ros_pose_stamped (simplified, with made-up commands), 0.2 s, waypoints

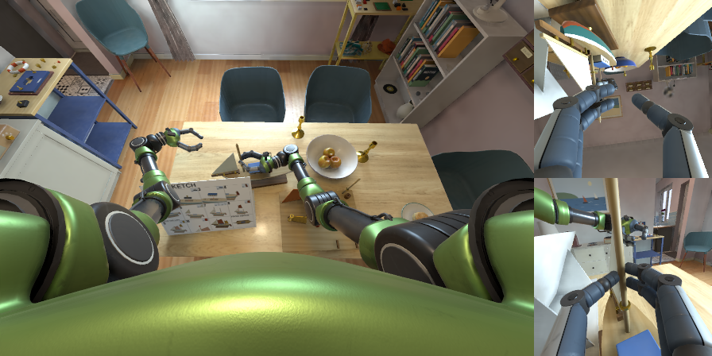R 514 117 996, 18 98 -1, 98 -18 1, 5, tips 0 -13 145, 12 10 146, -12 9 147. L 608 329 1014, 6 -93 -35, 98 -1 20, 24, tips 0 21 145, 12 -20 146, -12 -19 146. Base. Head 0 66. Camera 94 2 1732, 41 0 -91, 0 -100 0
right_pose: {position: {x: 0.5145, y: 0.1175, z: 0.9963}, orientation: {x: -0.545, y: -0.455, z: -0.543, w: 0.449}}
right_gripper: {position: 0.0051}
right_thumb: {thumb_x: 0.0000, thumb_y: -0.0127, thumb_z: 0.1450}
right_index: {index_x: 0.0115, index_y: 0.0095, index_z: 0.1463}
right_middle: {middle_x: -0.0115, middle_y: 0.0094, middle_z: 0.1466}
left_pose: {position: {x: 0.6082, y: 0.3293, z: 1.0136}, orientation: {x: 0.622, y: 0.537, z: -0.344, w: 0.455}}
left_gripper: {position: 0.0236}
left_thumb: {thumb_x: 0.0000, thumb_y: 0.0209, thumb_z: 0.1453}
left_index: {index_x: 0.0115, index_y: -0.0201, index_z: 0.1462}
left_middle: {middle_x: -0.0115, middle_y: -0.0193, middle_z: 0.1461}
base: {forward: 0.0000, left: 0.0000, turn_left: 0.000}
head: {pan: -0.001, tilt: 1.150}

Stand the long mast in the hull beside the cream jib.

right_pose: {position: {x: 0.5140, y: 0.1174, z: 0.9933}, orientation: {x: -0.546, y: -0.456, z: -0.542, w: 0.448}}
right_gripper: {position: 0.0000}
right_thumb: {thumb_x: 0.0000, thumb_y: -0.0009, thumb_z: 0.1403}
right_index: {index_x: 0.0115, index_y: -0.0008, index_z: 0.1420}
right_middle: {middle_x: -0.0115, middle_y: -0.0006, middle_z: 0.1427}
left_pose: {position: {x: 0.6084, y: 0.3294, z: 1.0133}, orientation: {x: 0.622, y: 0.537, z: -0.344, w: 0.455}}
left_gripper: {position: 0.0233}
left_thumb: {thumb_x: 0.0000, thumb_y: 0.0210, thumb_z: 0.1453}
left_index: {index_x: 0.0115, index_y: -0.0202, index_z: 0.1462}
left_middle: {middle_x: -0.0115, middle_y: -0.0192, middle_z: 0.1461}
